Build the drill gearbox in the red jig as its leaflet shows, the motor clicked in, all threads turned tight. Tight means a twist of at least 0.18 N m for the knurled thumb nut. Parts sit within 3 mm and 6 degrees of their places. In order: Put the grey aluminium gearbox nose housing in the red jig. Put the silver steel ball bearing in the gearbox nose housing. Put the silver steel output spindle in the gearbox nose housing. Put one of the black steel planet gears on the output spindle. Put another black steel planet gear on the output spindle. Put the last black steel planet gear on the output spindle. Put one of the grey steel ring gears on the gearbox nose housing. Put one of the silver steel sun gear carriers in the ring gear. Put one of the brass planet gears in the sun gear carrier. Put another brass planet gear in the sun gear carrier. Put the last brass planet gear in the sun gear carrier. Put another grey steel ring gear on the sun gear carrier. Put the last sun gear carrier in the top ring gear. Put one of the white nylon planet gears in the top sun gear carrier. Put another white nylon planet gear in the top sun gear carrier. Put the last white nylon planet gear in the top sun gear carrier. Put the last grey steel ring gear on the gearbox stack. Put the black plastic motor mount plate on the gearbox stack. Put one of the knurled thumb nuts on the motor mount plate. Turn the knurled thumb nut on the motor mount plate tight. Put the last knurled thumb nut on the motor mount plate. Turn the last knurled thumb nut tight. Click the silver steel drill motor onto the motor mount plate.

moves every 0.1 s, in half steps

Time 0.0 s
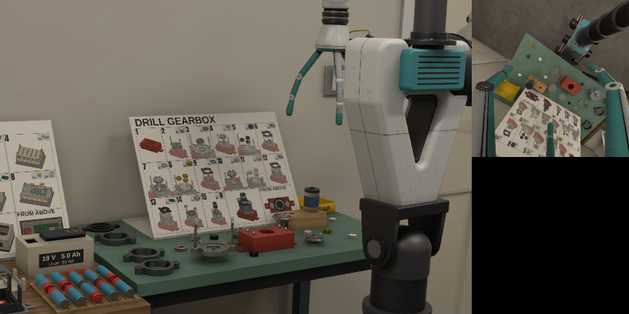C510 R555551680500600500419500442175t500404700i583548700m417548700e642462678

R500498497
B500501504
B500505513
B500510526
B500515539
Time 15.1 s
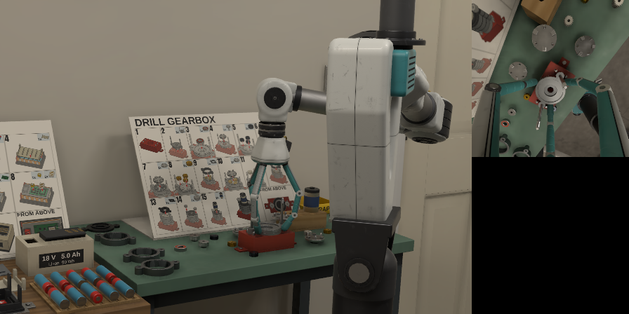C510 R521612663499600500552500415065t500461699i533520700m465520700e609550673

Rt500496500i504502500m496502500
Ri504502500m497501500
Ri503501500
Rt500499501
Ri501500500
R500496497m500501500
R500480497
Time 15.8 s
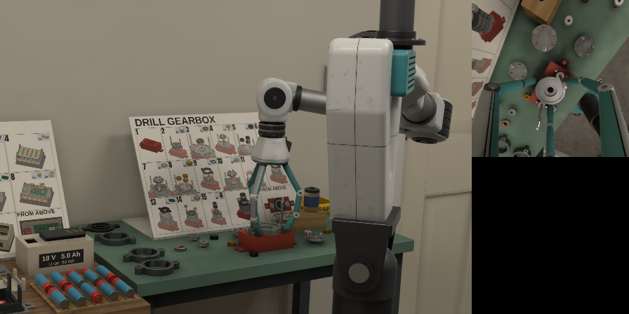C510 R521612663499600500552500415073t500457700i537522700m463521700e609550673

R498456496
R488428495
R471408490
R447406484
R418418476
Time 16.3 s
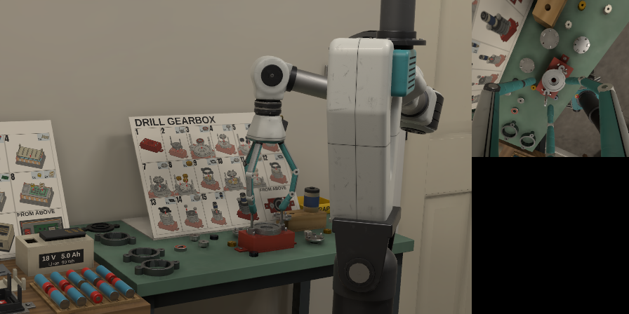C510 R517598662499600500552501415073t500457700i537522700m463522700e603543679

R397442473
R384466469e376308549
R380490468e365314525
R378508467e354344504
R381528466499500501500e352390492
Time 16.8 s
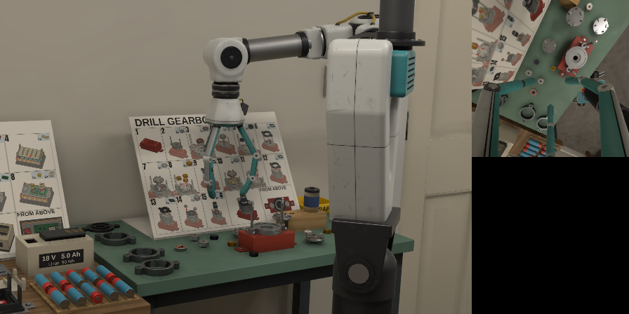C510 R493592657501600501552500415073t500457700i537522700m463522700e574503688

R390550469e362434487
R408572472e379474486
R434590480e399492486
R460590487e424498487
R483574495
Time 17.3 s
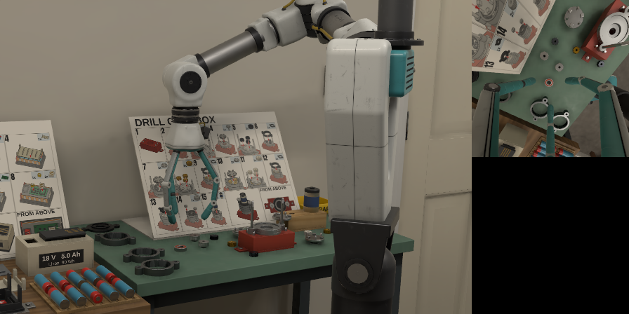C510 R475607652501600500552500415073t500457700i537522700m463522700e546492684

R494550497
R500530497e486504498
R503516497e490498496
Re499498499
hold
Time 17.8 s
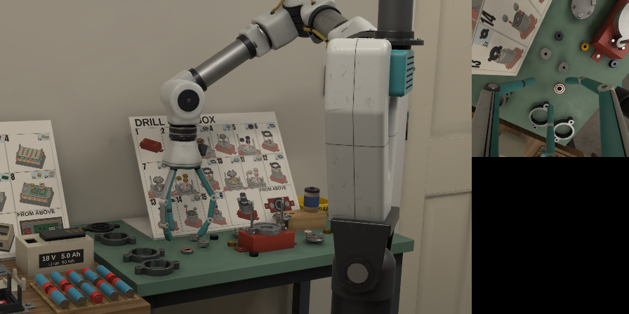C510 R474614652500600500552500415073t500457700i537522700m463522700e541492683

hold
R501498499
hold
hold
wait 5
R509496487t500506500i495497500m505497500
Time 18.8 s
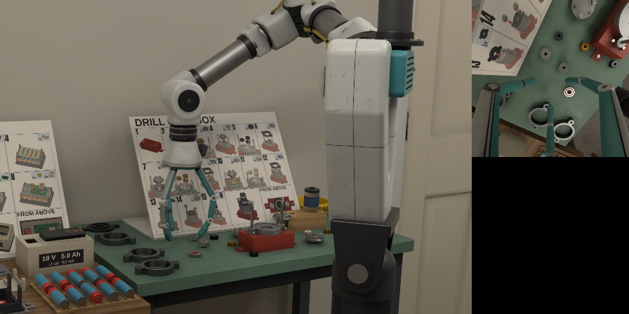C510 R474614652500600500552500415073t500457700i537522700m463522700e541492683

R519496477t500511500i490494500m510494500
R527498468t500512500i490494500m510494500
R530504465t500512500i489494500m510494500
R531512463t500504499i496498499m504497499
R531518463t500507498i492495498m508495498
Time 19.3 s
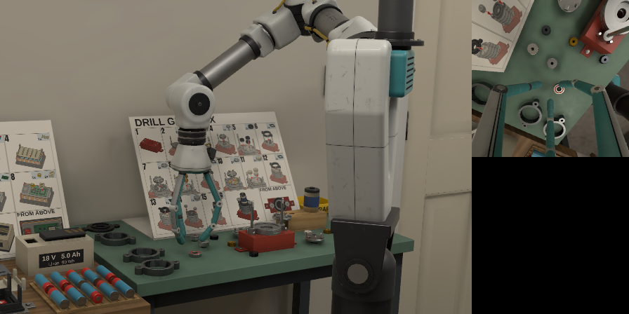C510 R479616645500600500552500415042t500473699i524514699m476514699e541491683

R526524469t500502500i498498500m503498500
R519526477t500504500i496498500m503498500
R511526485t500499501i501501501m499501501
R507522490
R505516494
